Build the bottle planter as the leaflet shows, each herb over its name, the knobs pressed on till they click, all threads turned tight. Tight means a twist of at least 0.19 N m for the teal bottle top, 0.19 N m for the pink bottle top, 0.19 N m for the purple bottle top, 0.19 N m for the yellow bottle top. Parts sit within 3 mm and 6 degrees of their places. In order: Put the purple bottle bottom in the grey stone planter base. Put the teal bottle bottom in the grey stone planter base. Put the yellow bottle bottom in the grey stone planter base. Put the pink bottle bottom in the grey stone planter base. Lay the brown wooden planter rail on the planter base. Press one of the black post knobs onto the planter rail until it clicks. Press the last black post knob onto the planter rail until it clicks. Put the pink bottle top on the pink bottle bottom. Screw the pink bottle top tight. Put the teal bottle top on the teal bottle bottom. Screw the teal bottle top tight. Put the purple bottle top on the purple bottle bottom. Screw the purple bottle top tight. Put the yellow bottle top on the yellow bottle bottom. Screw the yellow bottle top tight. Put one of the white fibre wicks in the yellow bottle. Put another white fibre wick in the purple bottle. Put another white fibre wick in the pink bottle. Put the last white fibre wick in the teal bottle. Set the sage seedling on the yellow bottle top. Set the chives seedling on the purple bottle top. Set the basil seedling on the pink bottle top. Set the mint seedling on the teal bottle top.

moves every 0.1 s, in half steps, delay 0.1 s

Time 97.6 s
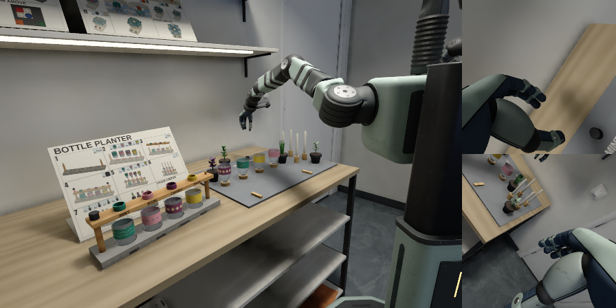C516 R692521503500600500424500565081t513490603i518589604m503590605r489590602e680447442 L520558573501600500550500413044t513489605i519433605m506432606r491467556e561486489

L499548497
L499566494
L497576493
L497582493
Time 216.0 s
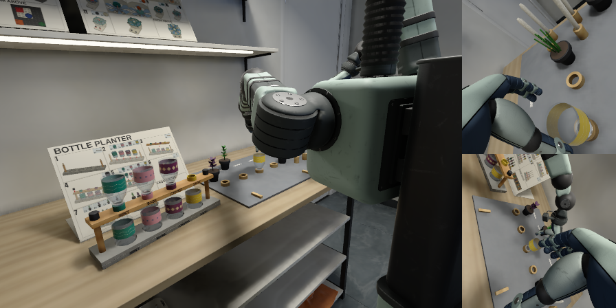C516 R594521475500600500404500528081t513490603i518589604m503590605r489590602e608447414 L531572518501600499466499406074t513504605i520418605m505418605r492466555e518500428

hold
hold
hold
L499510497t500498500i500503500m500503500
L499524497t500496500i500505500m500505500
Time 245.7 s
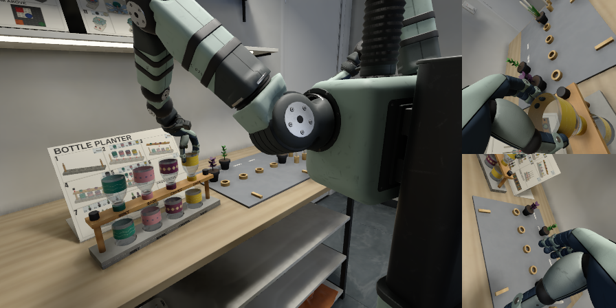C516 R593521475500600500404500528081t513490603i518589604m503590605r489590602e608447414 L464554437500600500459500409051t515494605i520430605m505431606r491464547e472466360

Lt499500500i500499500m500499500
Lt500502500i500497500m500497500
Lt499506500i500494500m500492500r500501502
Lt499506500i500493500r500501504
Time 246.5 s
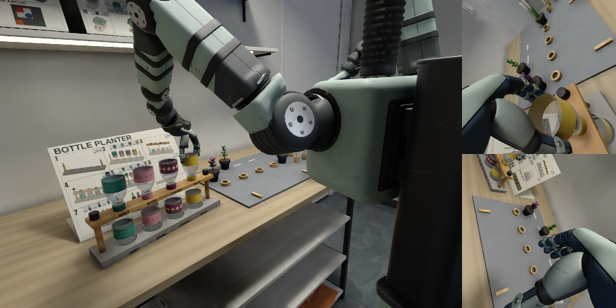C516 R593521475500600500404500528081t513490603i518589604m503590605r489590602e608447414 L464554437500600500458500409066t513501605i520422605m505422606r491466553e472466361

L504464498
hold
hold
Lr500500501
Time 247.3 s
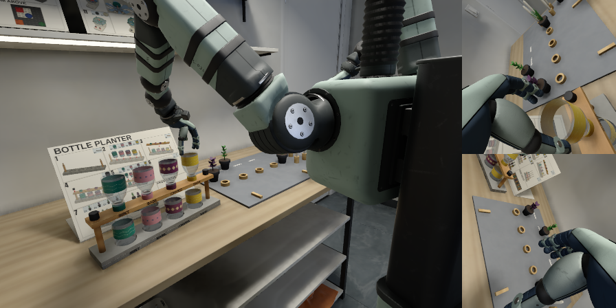C516 R593521475500600500404500528081t513490603i518589604m503590605r489590602e608447414 L464548437500600500458500409066t513500605i520422606m505422606r492467556e474463358

L544480549500494500500t500490500i500509500m500509500
L557486568500492500500t500489500i500510500m500511500
L566492577500492500500t500498500i500503500m500504500
L566496577500494500500t500489499i500505500m500506499r500500499
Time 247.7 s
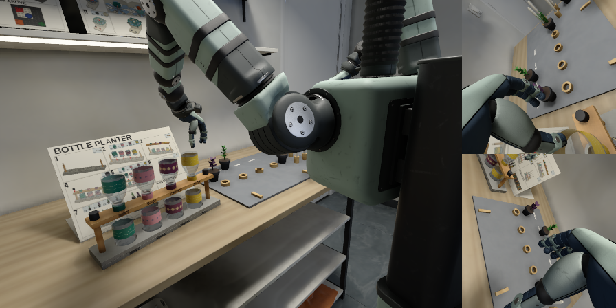C516 R593521474500600500404500528081t513490603i518589604m503590605r489590602e608447414 L473544447500600499462499408047t513491605i520431606m505431606r492467556e477461365

L566496574500494500500t500501500i500502500m500502500r499500500
L564498573503492499500t500498500i500505500m500504500
L566500574503492499500t500497500m500502500
L565502576500492500500t501479496i499510498m500509497r500499498
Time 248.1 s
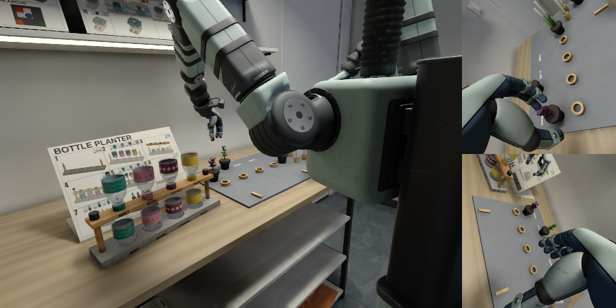C516 R593521475500600500404500528081t513490603i518589604m503590605r489590602e608447414 L487544464500600499467499406039t513487605i520435606m505436606r491467555e483460380

L563502575500492500500t500499500i500501500m500501500r501500500
L565502576501494498500t500504500
L565504576503494499500t499509501r500500501
L564506573502492501500
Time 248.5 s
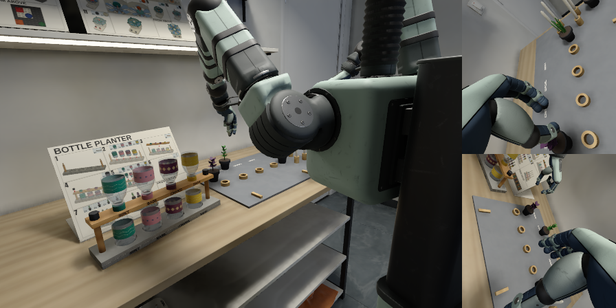C516 R594521475500600500404500528081t513490603i518589604m503590605r489590602e608447414 L503545483501600499472499404031t513482604i520438605m505438605r492466555e494464398

L564506573500492500500
L562508572501492498500
L557518566503494499500
L544524552502494501500
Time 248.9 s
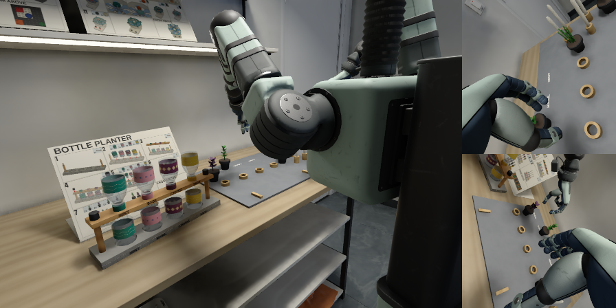C516 R594521475500600500404500528081t513490603i518589604m503590605r489590602e608447414 L515547498501600499477499403034t513484604i520438606m505438605r491466556e502470408

L527516528
hold
hold
L498496496
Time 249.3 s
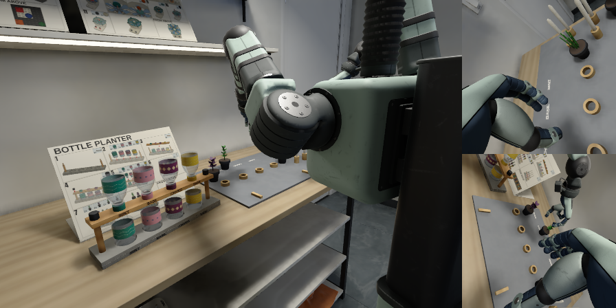C516 R594522475500600500404500528081t513490603i518589604m503590605r489590602e608447414 L521551505500600499480499402034t512484604i520438606m505438605r491466556e508475414

hold
hold
B502494498
B506484495
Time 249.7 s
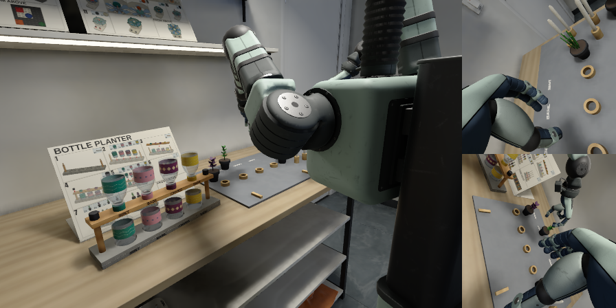C516 R594521475500600500404500528081t513490603i518589604m503590605r489590602e608447414 L521550505501600500480500402034t512484604i520438606m505438605r491466556e508475415

B510472491
B513462488
B515453485
B518447483
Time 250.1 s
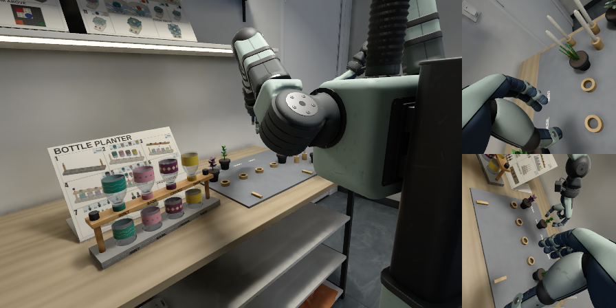C516 R604521482500600500405500530081t513490603i518589604m503590605r489590602e618447421 L532550514501600500478500403034t512484604i520438606m505438605r491466556e518475424

L502498497500500500500 B519443482
B520440481
B520441481
B519443481
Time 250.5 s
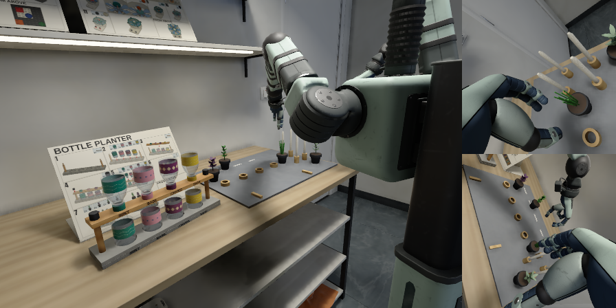C516 R630521498500600500406500535081t513490603i518589604m503590605r489590602e640447436 L560550534501600499472500404034t512484604i520438606m505438605r491466556e540475445

B518447482
B515454485
B513462488
B509473491
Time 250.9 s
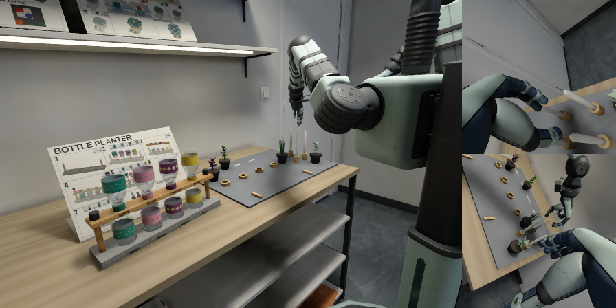C516 R656522512499600500408500540081t513490603i518589604m503590605r489590602e662447449 L588551551500600499467499406034t512484604i520438606m505438605r491466556e562475463

B506484495
hold
hold
hold
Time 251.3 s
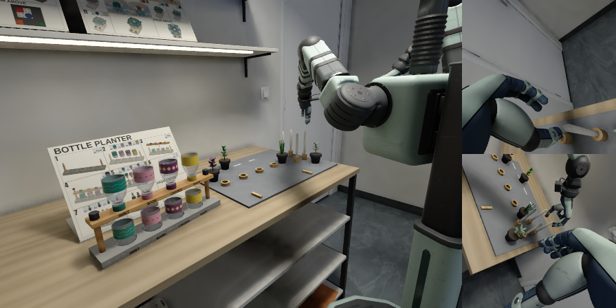C516 R665522516500600500409500542081t513490603i518589604m503590605r489590602e669447453 L597550557500600499466499406034t512484604i520438606m505438605r491466556e570475469

hold
hold
hold
hold
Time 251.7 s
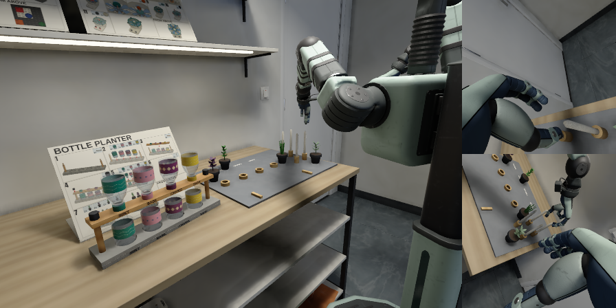C516 R664521516500600500409500541081t513490603i518589604m503590605r489590602e669447453 L597550556501600499466500406034t512484604i520438606m505438605r491466556e570475469

hold
L492516497
L490532500
L494528501
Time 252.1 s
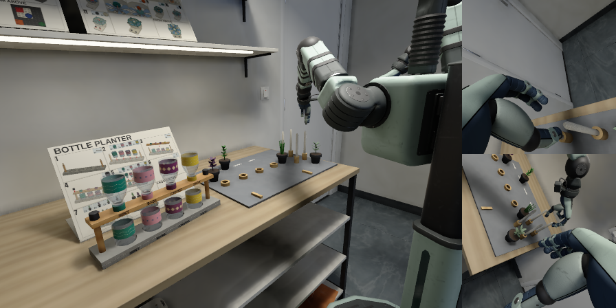C516 R664521515500600500409500541081t513490603i518589604m503590605r489590602e669447453 L596553556501600499466500406034t512484604i520438606m505438605r491466556e570477470

hold
L499498497
hold
hold
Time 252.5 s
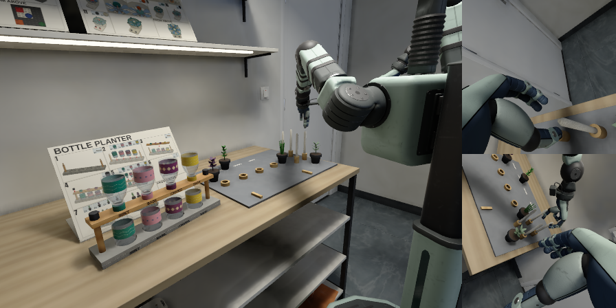C516 R664522516500600500409500541081t513490603i518589604m503590605r489590602e669447453 L596555557501600499466500406034t512484604i520438606m505438605r491466556e570477470

hold
L497500498
hold
hold
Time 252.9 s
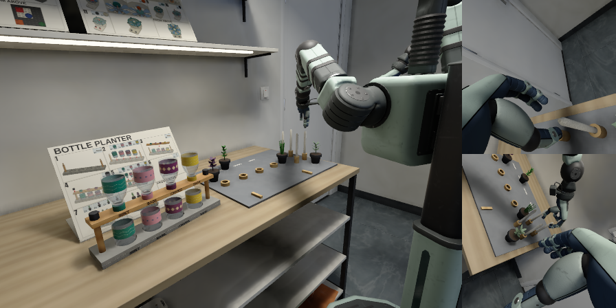C516 R664521516500600500409500541081t513490603i518589604m503590605r489590602e669447453 L596555557501600499466500406034t512484604i520438606m505438605r491466556e569477470

hold
L499508497t500496500i500504500m500504500
L499520497t500495500i500506500m500505500
L499528497t500495500i500506500m500505500
L499530497t500496500i500506500m500505500
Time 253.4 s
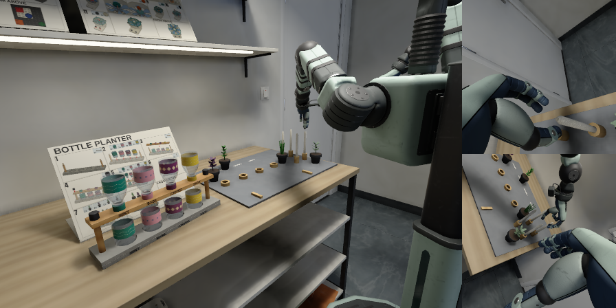C516 R664521516500600500409500541081t513490603i518589604m503590605r489590602e669447453 L595558557501600499466500406028t513481604i520441606m505441605r491466556e569478471

L499526497t500497500i500506500m500505500
L499522497t500497501i500506500m500506500
L499514497t500496501i500506500m500506500
L499508497t500496500i500506500m500506500
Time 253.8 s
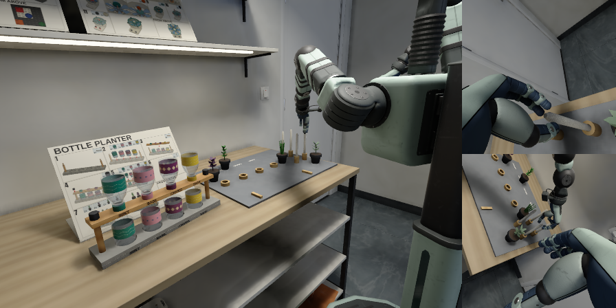C516 R664521516500600500409500541081t513490603i518589604m503590605r489590602e669447453 L595564557501600499466500406017t513477604i520448606m505447606r491466556e569481473

Lt500493500i500507500m500506500
Lt500493499i500506499m500506499
Lt500498499
Lt500494498i499504498m500503498
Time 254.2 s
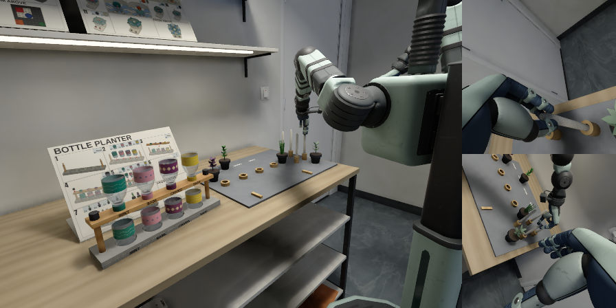C516 R664521516500600500409500541081t513490603i518589604m503590605r489590602e669447453 L595565557501600499466500406006t513473605i520455606m505453606r491466556e569482473

Lt500491498i500498500m499504498r500500499
Lt501488496m499505497
Lt501488496i500498500m499505498
Li499500500
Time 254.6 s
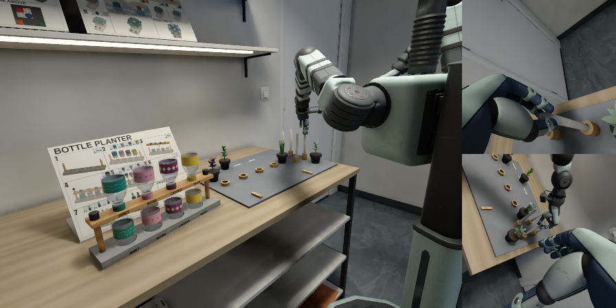C516 R664521516500600500409500541081t513490603i518589604m503590605r489590602e669447453 L595565557501600499466500406005t513471605i520454606m505454606r491466555e569482473

Lt498492497i499502499
hold
Lm500505498
hold
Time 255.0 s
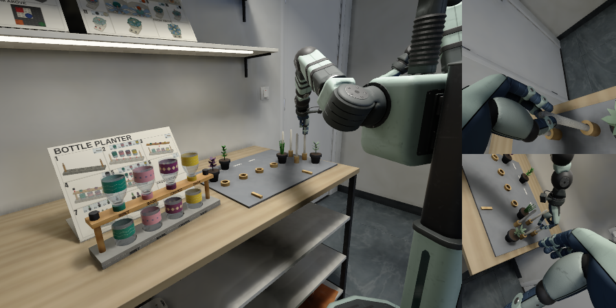C516 R664521516500600500409500541081t513490603i518589604m503590605r489590602e669447453 L595565557501600499466500406004t514470604i520453606m504454606r491466555e569482473

hold
hold
hold
Le523498501
Le540496501
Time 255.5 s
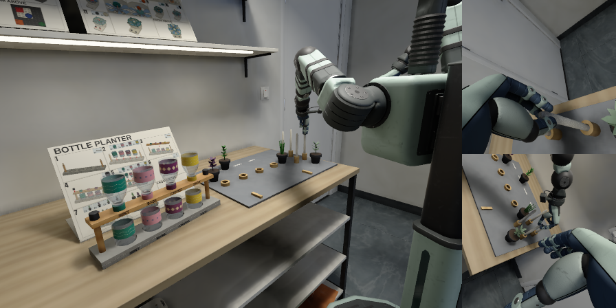C516 R664521516500600500409500541081t513490603i518589604m503590605r489590602e669447453 L595565557501600499466500406004t513470604i520453606m504453606r491466555e569482473

L502498497e540498501
Le538502502
L499484497
L498452499e515482489
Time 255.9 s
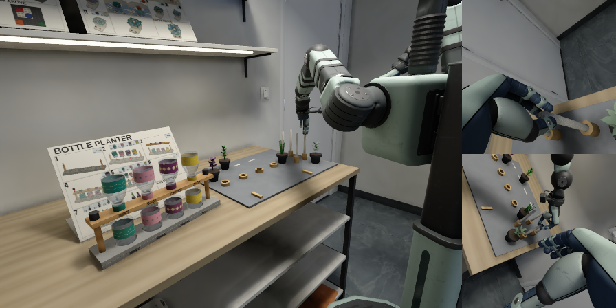C516 R664521516500600500409500542081t513490603i518589604m503590605r489590602e669447453 L596565557501600499466499406004t513470604i520453606m504453606r491466555e578481473

L497422498500496500500e509468480
L498402496500490500500
L496396495500484500500
L492394494502482501500
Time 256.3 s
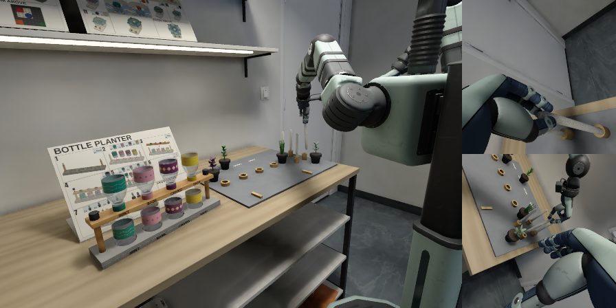C516 R664521516500600500409500541081t513490603i518589604m503590605r489590602e669447453 L595548557501600499471500404004t513470604i520453606m504453606r491466555e580474468

L483394493503478499500
L473398489501478498500
L461406478500478500500
L445414467500478500500
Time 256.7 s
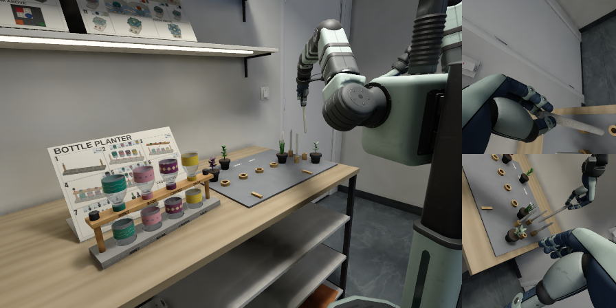C516 R664521516500600500409500541081t513490603i518589604m503590605r489590602e669447453 L591526556501600501486501401004t513470604i520453606m504453606r491466555e581465460

L433428457502478501500
L426446449502478501500
L421456441500478500500
L418468436501478498500
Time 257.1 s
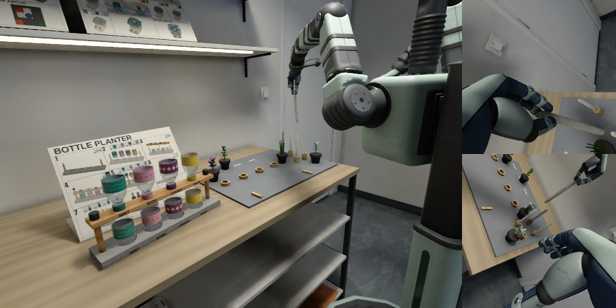C516 R664521516500600500409500541081t513490603i518589604m503590605r489590602e669447453 L576512547500600502503502400004t513470604i520453606m504453606r491466555e579456449

L419476435500478500500
L417482434502478501500
L418486432502478501500
L424490431500478500500
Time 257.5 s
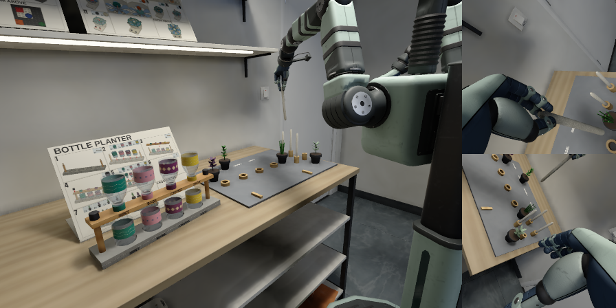C516 R664521516500600500409500541081t513490603i518589604m503590605r489590602e669447454 L558507533500600503519503402004t513470604i520453606m504453606r491466555e575450437

L424492434499480502500e531492475
L432494439499482502500e567502502
L444492444502482501500e561506510
L443494442502482501500e539506507
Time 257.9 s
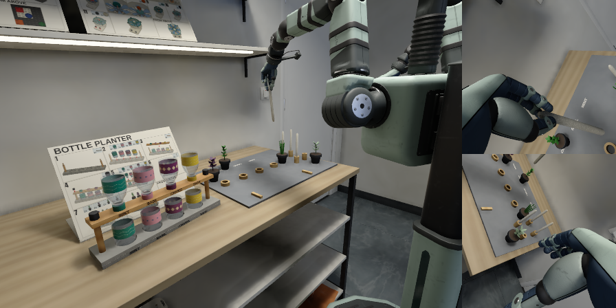C516 R664521515500600500409500541081t513490603i518589604m503590605r489590602e669447454 L543505519499600503534503406004t513470604i520453606m504453606r491466555e581448431

L431496434500480500500e521504505
L423498425500478500500e509502501
L421498424502478501500e501500498
L422498423502478501500e492498497
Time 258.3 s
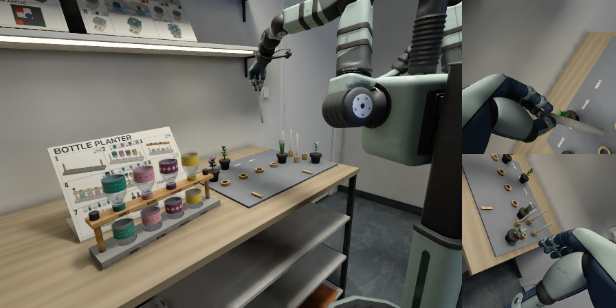C516 R664521516500600500409500541081t513490603i518589604m503590605r489590602e669447454 L527505505498600504548504412004t513470604i520453606m504453606r491466555e587448431

L425500425500478500500e488498499
L424502424499478502500e484498501
L425502425499478502500e479496498
L428504424500478500500e477498501
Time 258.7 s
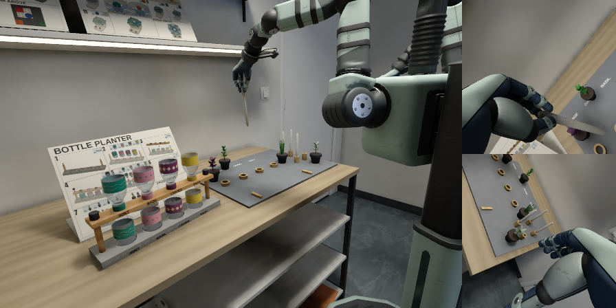C516 R664521516500600500409500541081t513490603i518589604m503590605r489590602e669447454 L511505489497600504562505421004t513470604i520453606m504453606r491466555e585448430

L428504421502478501500e478504519
L429502420501478503500e476510532
L429502423499478502500e468512536
L431504424500478500500e458510529
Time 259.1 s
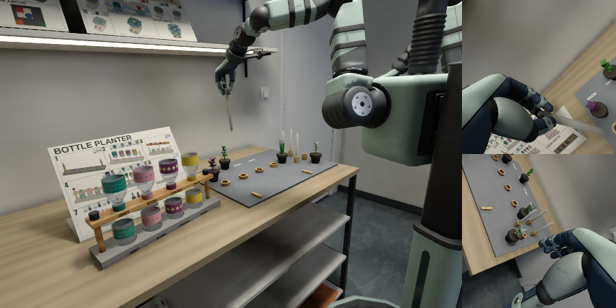C516 R664521515500600500409500542081t513490603i518589604m503590605r489590602e669447454 L495506473495600504574506433004t513470604i520453606m504453606r491466555e580448433

L432504422502478501500e452510521
L430504418501478503500e449506507
L433504418499478502500e448502491
L436506417500476500500e446502483
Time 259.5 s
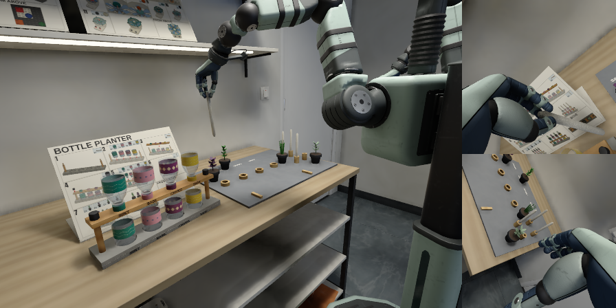C516 R664521516500600500409500541081t513490603i518589604m503590605r489590602e669447454 L479507456494600503584507446004t513470604i520453606m504453606r491466555e570450437

L437510418502478501500e448504481
L445512428501480503500
L457514442499484502500
L474514463499490502500
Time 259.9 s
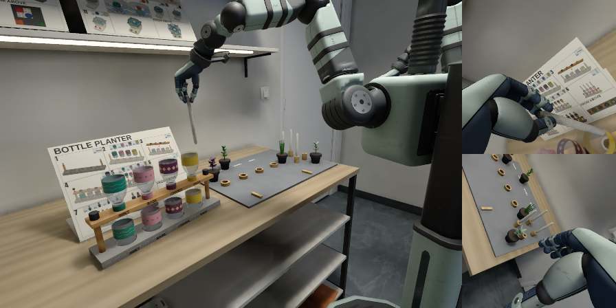C516 R664521515500600500409500541081t513490603i518589604m503590605r489590602e669447454 L466509440493600503591507460004t513470604i520453606m504453606r491466555e559450433

L491506484
L501500496500498500500
hold
hold
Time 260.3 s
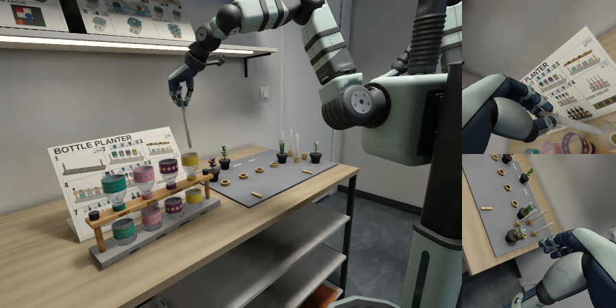C516 R664521516500600500409500541081t513490603i518589604m503590605r489590602e669447454 L463511437493600502593507463004t513470604i520453606m504453606r491466555e555451432

L504524501498500503500
L504552501497500505500
L505568503494500505500
L503570502494500505500
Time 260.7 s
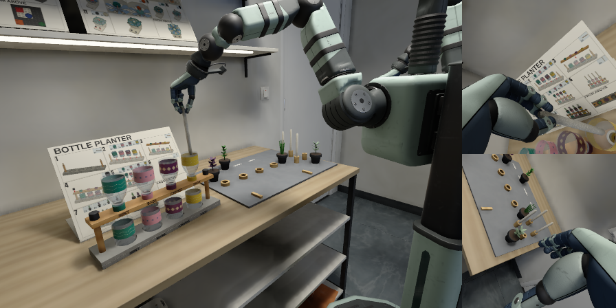C516 R664521515500600500409500542081t513490603i518589604m503590605r489590602e669447454 L463518437491600500592509463004t513470604i520453606m504453606r491466555e555452434

L504570501495500504500
L504564498
L502560497
L501556498
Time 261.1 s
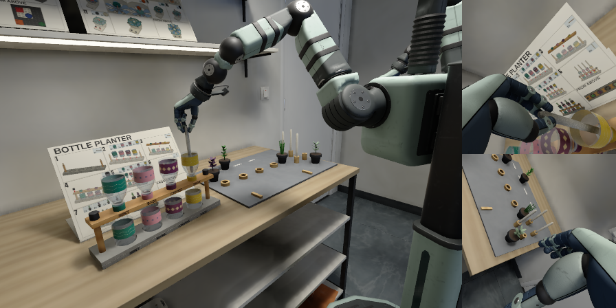C516 R664521516500600500409500541081t513490603i518589604m503590605r489590602e669447454 L464533438489599497592510463004t513470604i520453606m504453606r491466555e551456440

L503558499
L503556499
L504548498
L502538497e478520514
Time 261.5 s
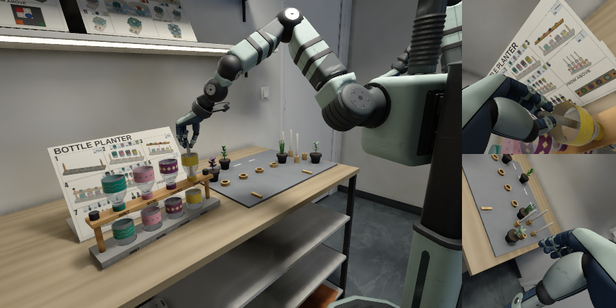C516 R664521516500600500409500541081t513490603i518589604m503590605r489590602e669447454 L464546438489599497592509463004t513470604i520453606m504453606r491466555e545460442

L501526498
L503516499
L503508499
hold
